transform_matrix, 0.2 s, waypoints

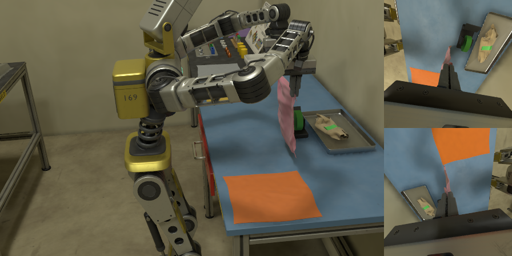R 469 -164 1162, -1 10 -100, -100 2 1, 2. L 474 54 1164, 0 -10 -99, 100 -2 0, 2. Base. Camera 67 -1479 1713, 4 90 -44, 100 -7 -6
right matrix: -0.021 -1.000 -0.007 0.469 -0.995 0.020 0.098 -0.164 -0.098 0.009 -0.995 1.162; gripper: 0.002
left matrix: 0.020 1.000 0.000 0.474 0.995 -0.020 -0.102 0.054 -0.102 0.003 -0.995 1.164; gripper: 0.002
base: 0.000 0.000 0.000

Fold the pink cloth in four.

right matrix: -0.118 -0.993 -0.021 0.443 -0.989 0.116 0.093 -0.165 -0.090 0.032 -0.995 1.159; gripper: 0.000
left matrix: 0.107 0.994 -0.011 0.467 0.990 -0.107 -0.090 0.050 -0.090 -0.002 -0.996 1.162; gripper: 0.000
